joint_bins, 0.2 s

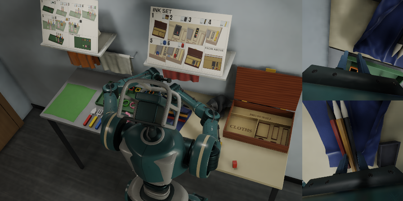R joints 66 -9 -78 55 62 -89 -28, 484 96 42, 0 0 -100, 100 -1 0, 28. L joints 78 36 -92 68 79 -69 -56, 602 255 59, 18 -1 -98, -98 0 -18, 27. Torso joints 430. Base. Camera -568 -419 1512, 56 36 -75, 39 -91 -15

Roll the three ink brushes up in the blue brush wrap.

129 121 128 117 127 131 124 51 131 140 130 150 131 116 136 63 128 128 128 128
